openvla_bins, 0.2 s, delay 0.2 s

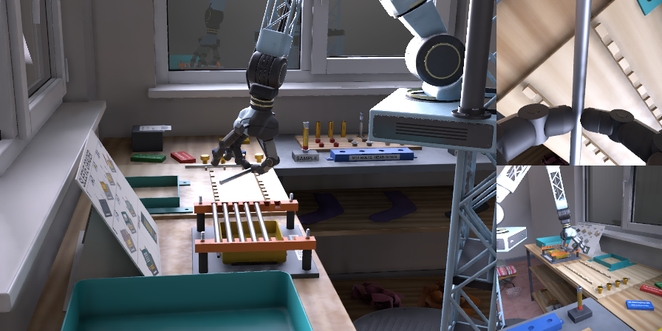R 5 10 1803, -16 91 38, -80 -35 49, 4, tips 0 -16 158, 30 95 176, 0 11 161, -30 98 175. Base. Camera 627, 0 -96 -28

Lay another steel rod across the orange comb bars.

136 141 86 129 98 125 0 128 128 128 128 128 128 128 128 128 128 128 128 128 128 128
